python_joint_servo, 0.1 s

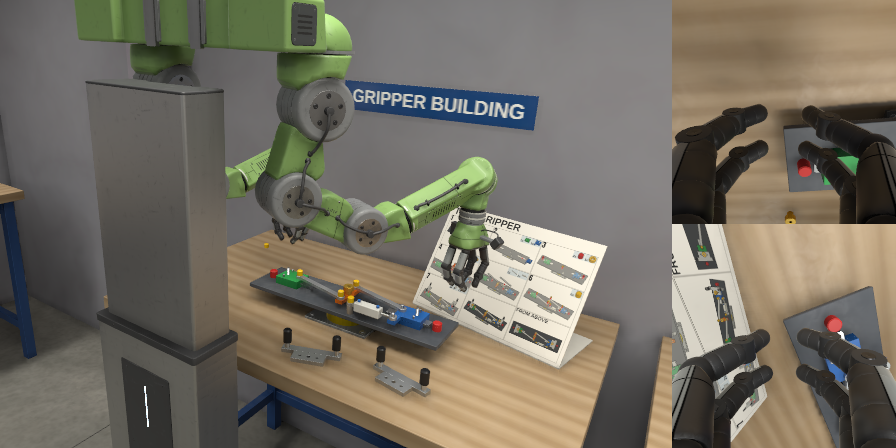R joints 30 -17 68 61 122 146 -68, 428 -399 1009, 0 1 -100, -94 34 0, 23, tips 19 -19 147, 18 19 147, -18 19 147, -18 -19 146. L joints -7 -24 76 53 131 133 -137, 468 145 985, 0 0 -100, -10 -99 0, 29, tips 18 22 146, 18 -22 147, -18 -22 147, -18 22 147. Torso joints 836. Base. Camera -730 -773 1534, 80 51 -32, 55 -83 4
right.servo_j([0.528, -0.297, 1.185, 1.060, 2.130, 2.543, -1.192])
right.gripper.move(0.023)
right.move_thumb(0.019, -0.019, 0.147)
right.move_index(0.018, 0.019, 0.147)
right.move_middle(-0.018, 0.019, 0.147)
right.move_ring(-0.018, -0.019, 0.146)
left.servo_j([-0.131, -0.418, 1.330, 0.920, 2.293, 2.317, -2.394])
left.gripper.move(0.029)
left.move_thumb(0.018, 0.022, 0.146)
left.move_index(0.018, -0.022, 0.147)
left.move_middle(-0.018, -0.022, 0.147)
left.move_ring(-0.018, 0.022, 0.147)
torso.move(0.836)
base.move(0.000, 0.000, 0.000)

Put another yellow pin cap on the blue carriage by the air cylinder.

right.servo_j([0.527, -0.297, 1.186, 1.059, 2.129, 2.543, -1.192])
left.servo_j([-0.014, -0.298, 1.273, 0.849, 2.303, 2.293, -2.377])
left.move_ring(-0.018, 0.022, 0.146)
